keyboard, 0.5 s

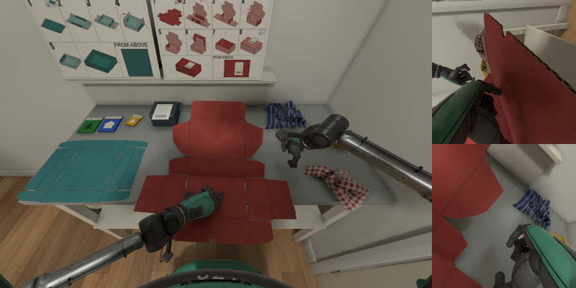R 252 480 355, 0 99 -15, 0 15 99, 30, tips 16 16 107, 16 78 108, 6 44 75, -10 40 66, -21 39 59. L -41 550 252, 1 56 83, -100 -1 1, 69, tips 14 9 122, 15 -107 123, 6 -44 75, -10 -41 66, -21 -39 59. Base. Head 0 45. Camera 1362, 0 75 66, 100 0 0

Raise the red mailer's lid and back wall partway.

L> f1 x16 index 0 11 3
